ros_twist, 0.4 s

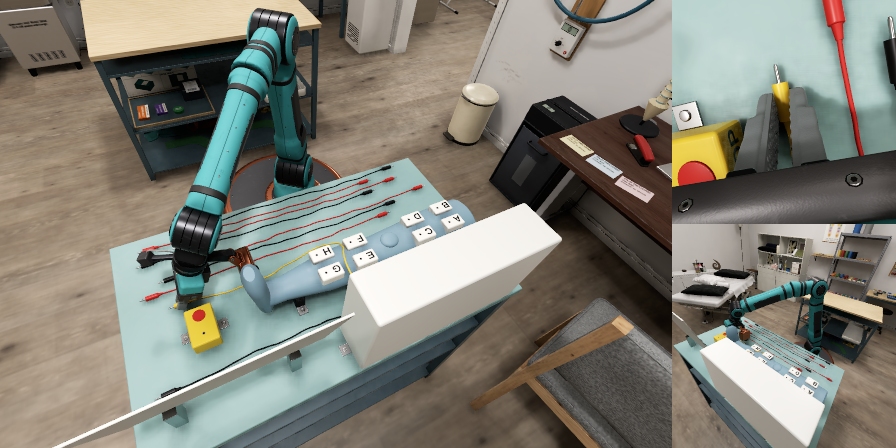R 424 -637 867, -4 -40 -92, -94 33 -10, 11. Base. Camera 900 -668 1651, -40 47 -79, 69 72 7

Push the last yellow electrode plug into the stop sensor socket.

twist: {linear: {x: -0.012, y: 0.035, z: 0.120}, angular: {x: 0.26, y: -0.19, z: -0.10}}
gripper: {position: 0.000}
cmd_vel: {linear: {x: 0.000, y: 0.000}, angular: {z: 0.000}}
